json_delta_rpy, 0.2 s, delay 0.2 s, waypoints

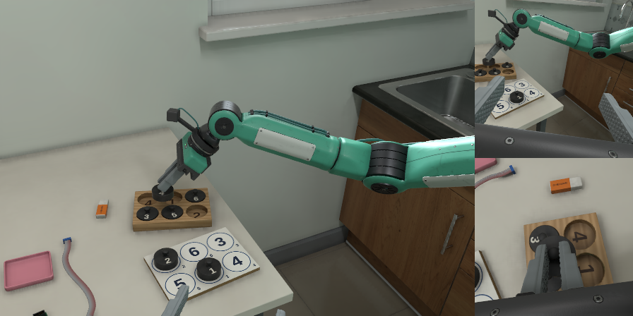R 878 -291 895, 61 25 -75, 37 -93 -1, 13. L 611 153 1065, 1 -99 -13, -100 0 -6, 110. Camera 526 523 1521, 19 -83 -53, -97 -24 3

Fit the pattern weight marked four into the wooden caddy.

{"right": {"position": {"x": 7.9, "y": -4.9, "z": -1.3}, "rotation": {"roll": -0.3, "pitch": -0.5, "yaw": -0.5}, "grip": 0.00}, "left": {"position": {"x": -0.9, "y": -0.3, "z": 0.3}, "rotation": {"roll": 0.0, "pitch": -0.1, "yaw": 0.0}}}
